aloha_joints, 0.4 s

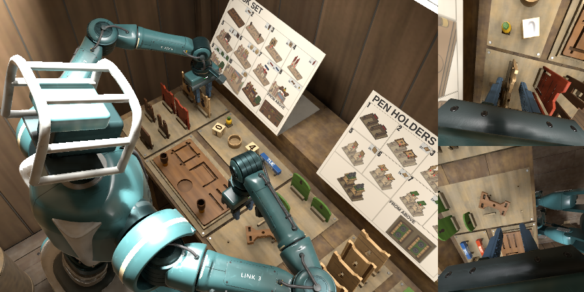R joints 81 57 -73 134 93 -100 -10, 322 -196 159, 0 0 -100, -100 5 0, 36. L joints 104 33 -124 74 -70 69 -62, 560 248 85, 0 0 -100, -100 10 0, 36. Torso joints 371. Base. Camera -95 -573 1191, 40 45 -80, 74 -67 -1
[1.818, 0.583, -2.160, 1.285, -1.228, 1.212, -1.090, 0.32, 1.413, 0.995, -1.279, 2.339, 1.621, -1.744, -0.181, 0.32, 0.371, 0.000, 0.000, 0.000]

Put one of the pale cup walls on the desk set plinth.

[1.814, 0.583, -2.160, 1.284, -1.231, 1.209, -1.099, 0.00, 1.413, 0.995, -1.279, 2.338, 1.621, -1.744, -0.181, 0.32, 0.371, 0.000, 0.000, 0.000]
